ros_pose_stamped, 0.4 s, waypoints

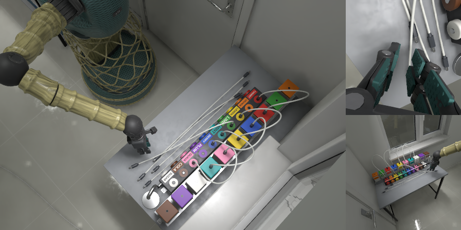R 758 -402 105, 21 -5 -98, 72 -66 19, 22. Base. Camera 1115 -549 1630, -23 22 -95, 74 67 -2
pose: {position: {x: 0.7579, y: -0.4024, z: 0.1049}, orientation: {x: 0.908, y: 0.405, z: 0.086, w: 0.065}}
gripper: {position: 0.0222}
base: {forward: 0.0000, left: 0.0000, turn_left: 0.000}

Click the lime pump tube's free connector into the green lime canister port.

pose: {position: {x: 0.7564, y: -0.4645, z: 0.0675}, orientation: {x: 0.830, y: 0.557, z: 0.022, w: 0.021}}
